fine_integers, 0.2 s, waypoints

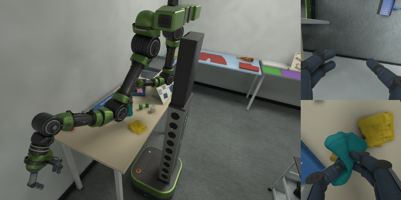R 304 59 195, 0 0 -100, -88 47 0, 0, tips 0 -9 146, 12 5 147, -12 7 147. L 182 845 371, 0 0 -100, -8 100 0, 55, tips 0 37 146, 12 -36 147, -12 -35 147. Base. Camera -309 1025 1014, 33 -76 -56, -90 -43 6
30417,5911,19512,16216,-26868,-17,0,0,-933,14586,1151,545,14697,-1151,686,14727,18218,84506,37088,1303,-31370,-2,5531,0,3703,14552,1151,-3555,14687,-1151,-3520,14662,0,0,0

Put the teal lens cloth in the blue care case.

31320,2441,19718,15287,-27417,90,0,0,2141,12609,1152,-1883,13344,-1151,-1813,13314,18217,84495,37100,1303,-31370,-5,5552,0,3784,14525,1152,-3545,14694,-1152,-3555,14666,-3,6,-1
